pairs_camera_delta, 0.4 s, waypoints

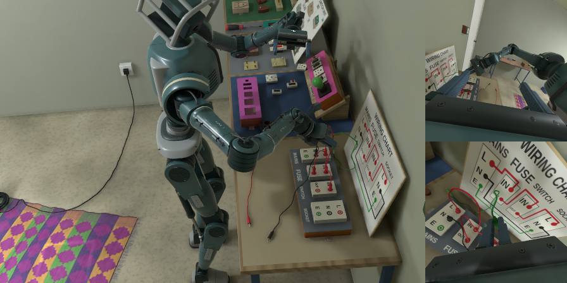R 424 8 1827, 76 41 51, 57 -3 -82, 10. L 297 -332 1921, -12 73 -67, -99 -11 6, 110. Base. Camera 2320, -9 -73 -68

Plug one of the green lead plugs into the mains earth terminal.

R: position x=-50 y=-16 z=+90 rotation rx=+28.5 ry=+11.7 rz=+0.8 grip=-10 | L: position x=+0 y=+0 z=+0 | base forward=+0 left=+0 turn_left=+0.0
